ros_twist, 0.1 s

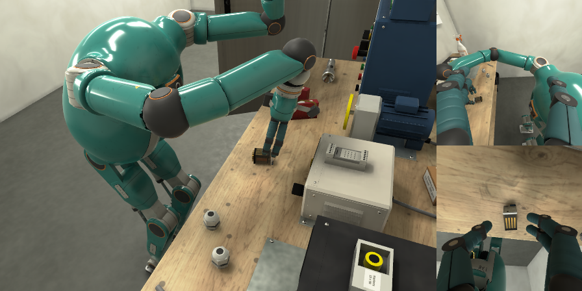R 523 -118 65, -20 -5 -98, 23 -97 0, 59, tips 0 -38 146, 12 37 147, -12 37 147. L 306 70 413, -8 -95 -29, -99 9 -4, 126, tips 0 75 145, 12 -74 147, -12 -74 147. Camera 702 -757 569, -36 70 -61, 91 42 -6

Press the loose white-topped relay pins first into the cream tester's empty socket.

right_twist: {linear: {x: -0.012, y: -0.005, z: -0.060}, angular: {x: 0.00, y: 0.00, z: 0.00}}
right_gripper: {position: 0.053}
right_thumb: {thumb_x: 0.000, thumb_y: 0.010, thumb_z: -0.005}
right_index: {index_x: 0.000, index_y: 0.000, index_z: 0.000}
right_middle: {middle_x: 0.000, middle_y: 0.000, middle_z: 0.000}
left_twist: {linear: {x: 0.000, y: 0.000, z: 0.000}, angular: {x: 0.00, y: 0.00, z: 0.00}}
left_gripper: {position: 0.126}
left_thumb: {thumb_x: 0.000, thumb_y: 0.000, thumb_z: 0.000}
left_index: {index_x: 0.000, index_y: 0.000, index_z: 0.000}
left_middle: {middle_x: 0.000, middle_y: 0.000, middle_z: 0.000}
